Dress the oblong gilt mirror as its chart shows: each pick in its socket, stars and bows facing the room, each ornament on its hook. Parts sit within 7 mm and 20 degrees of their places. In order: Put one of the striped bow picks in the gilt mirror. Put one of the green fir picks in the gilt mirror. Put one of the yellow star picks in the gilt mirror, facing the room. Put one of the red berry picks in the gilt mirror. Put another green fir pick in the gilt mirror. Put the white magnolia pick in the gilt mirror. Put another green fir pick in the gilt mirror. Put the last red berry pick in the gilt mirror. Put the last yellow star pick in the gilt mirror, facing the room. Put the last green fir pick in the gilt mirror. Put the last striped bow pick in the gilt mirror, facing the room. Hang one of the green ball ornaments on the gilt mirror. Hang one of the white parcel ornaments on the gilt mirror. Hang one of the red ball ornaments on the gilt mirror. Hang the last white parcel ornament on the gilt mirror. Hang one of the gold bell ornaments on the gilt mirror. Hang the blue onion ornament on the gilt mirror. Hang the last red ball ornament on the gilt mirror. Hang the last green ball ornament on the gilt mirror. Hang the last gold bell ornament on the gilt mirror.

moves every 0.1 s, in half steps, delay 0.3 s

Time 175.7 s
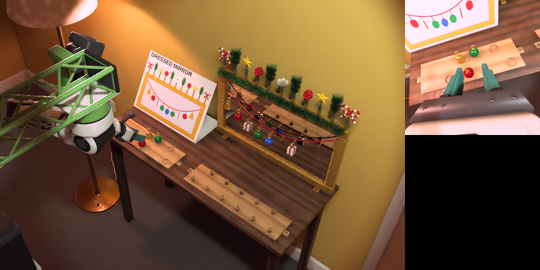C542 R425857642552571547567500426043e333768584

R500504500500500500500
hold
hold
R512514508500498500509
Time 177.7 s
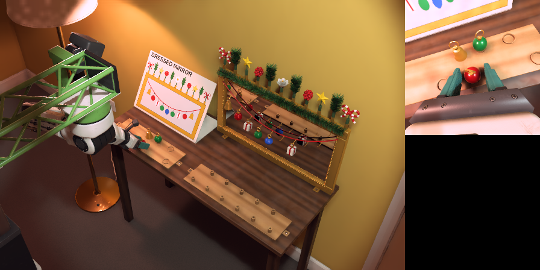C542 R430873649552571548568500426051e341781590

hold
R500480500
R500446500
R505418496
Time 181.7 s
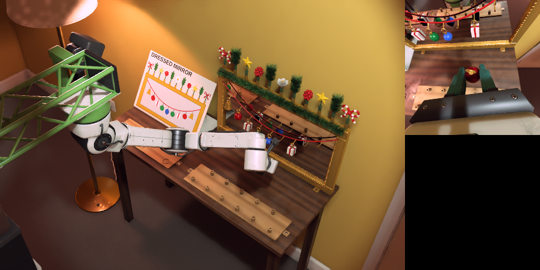C542 R566827573536571561586500449033e476803580

B521480500
B514486500
hold
hold
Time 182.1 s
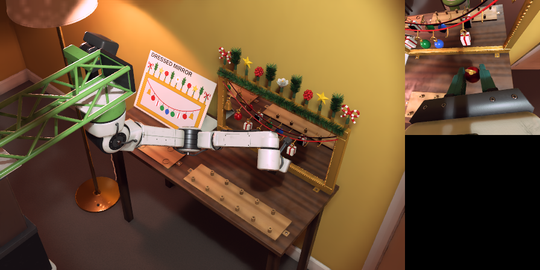C542 R581827574536571561586500449033e490803582

hold
hold
hold
hold
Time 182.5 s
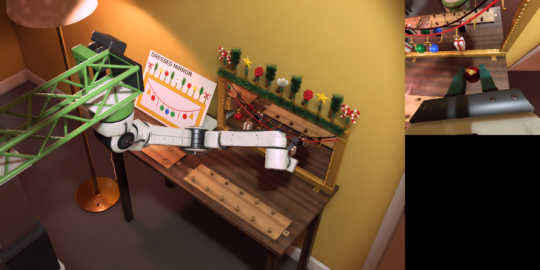C542 R583827574536571561586500449033e492803582

R516502518
R534506539
R549508558
R556510562
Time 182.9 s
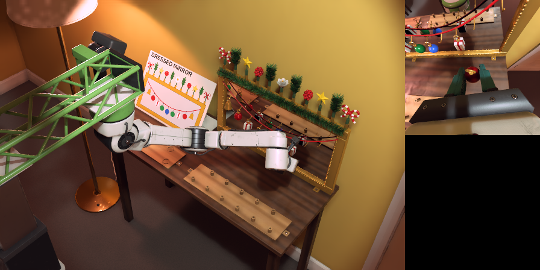C542 R584827575536571561586500449033e492802582

R548508553
R531506536
R516500518
hold
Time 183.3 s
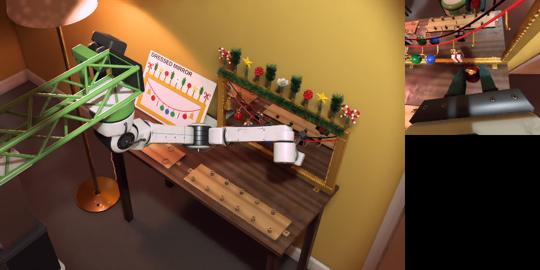C542 R595829588535571561586501449033e496797582

hold
R500500500
R501500502
R511500509500496500500
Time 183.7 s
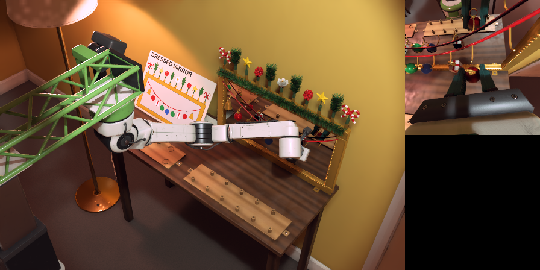C542 R597829590536571561586500449033e497796582

R517500517500494500500
R518504521
R514506520
R512512514
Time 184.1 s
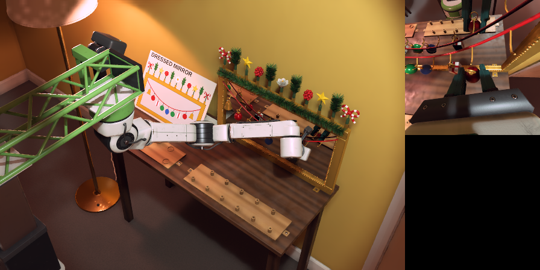C542 R599830592534571562587500451033e499794581

R509514508
R504508505
R501502502
hold
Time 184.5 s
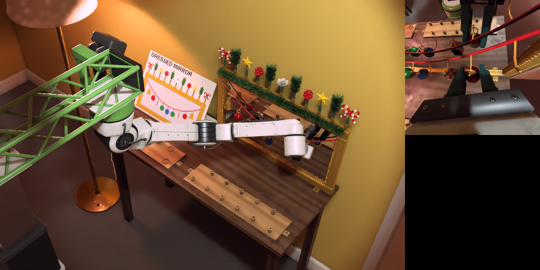C542 R602832595534571562587500451033e500793580

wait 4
R502498499
hold
hold
hold
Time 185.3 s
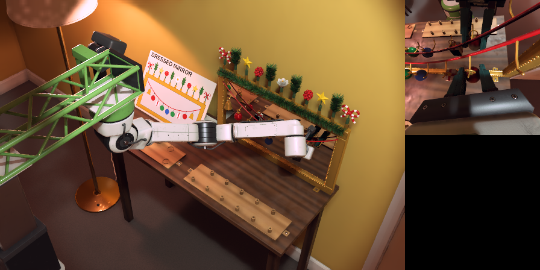C542 R602832596534571562587500451033e500793579

R500500500500498500510
hold
hold
hold
hold
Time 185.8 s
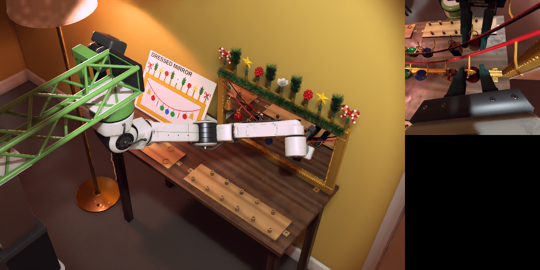C542 R602832595534571562588500452033e501793579

hold
R492484488
R480460467
R464448458
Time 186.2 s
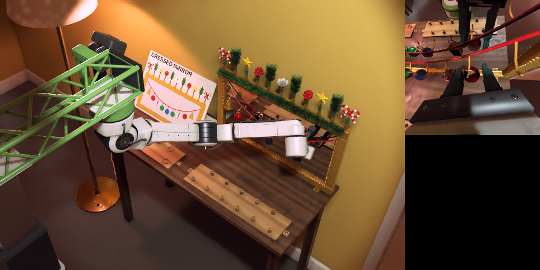C542 R602832595534571562588500452043e501793579

R447452463500500500500
R424470489
R399496518500500500500
R385514538
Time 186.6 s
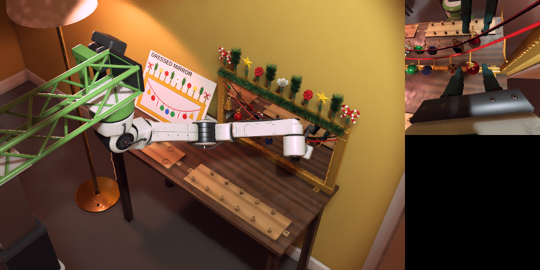C542 R597824589534571562587500452043e497794582

R382524546
R381526549
R380526550
R380526550
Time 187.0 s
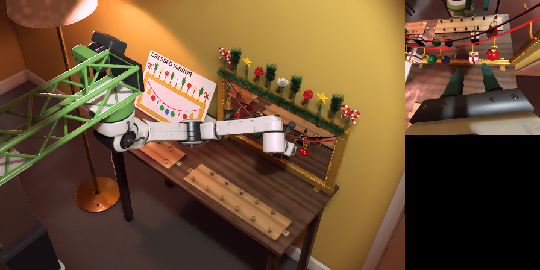C542 R576824593535570562587499451043e479805594

R381526549500500503500
R381526549
R381526549500500500500
R381526549500500500500e362530487
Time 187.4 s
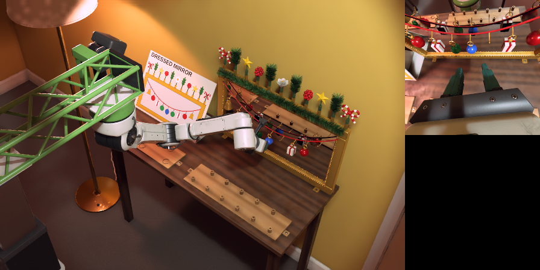C542 R550829603535570562587499451043e453815600

R381526549
R381524549
R381524549498500501500
R381526549e360478475
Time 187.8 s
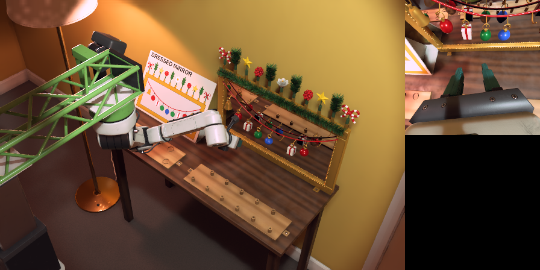C542 R522835615536570562587500450043e424821598

R381526549e362468468
R383524548e368458466
R383524548500500500500e375448462
R383526548e383442456
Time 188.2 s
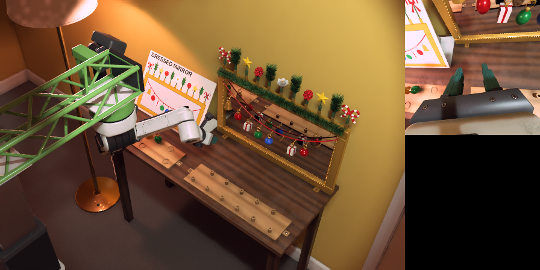C542 R497841625536571561587500450043e394817593

R383526548e394436454
R383526548498502501500e406432455
R383524548e417430455
R390534547e432436461
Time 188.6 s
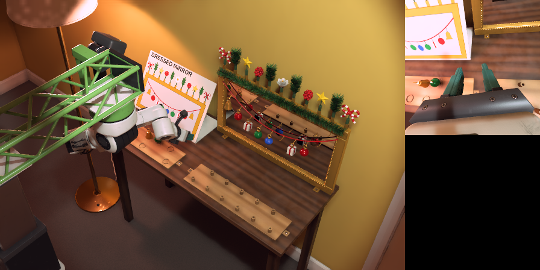C542 R475846634536570561587500450043e369804583

R399552542e454450468
R424560531e473474478
R459558517
R487544506
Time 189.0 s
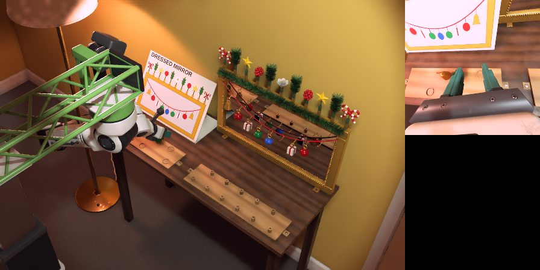C542 R448855645536571561586500449043e354792575

R497522500
hold
hold
hold
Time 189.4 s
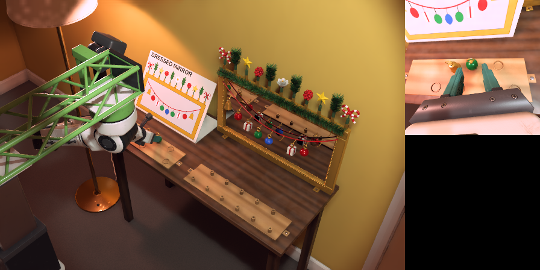C542 R443864648536571561586500449043e354792573

R508508512500500500503
R512518524500498500500
R514524525
R510522521
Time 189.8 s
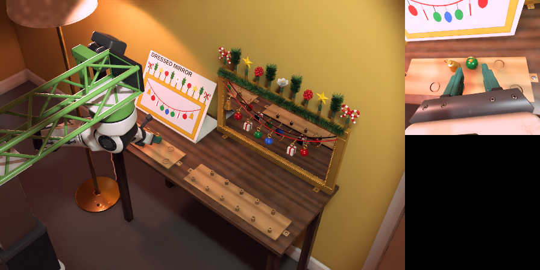C542 R444865649536571561586500449043e354793574

R510520518
R510518518e518518508
R510518518e516518507
R509516516e515512511
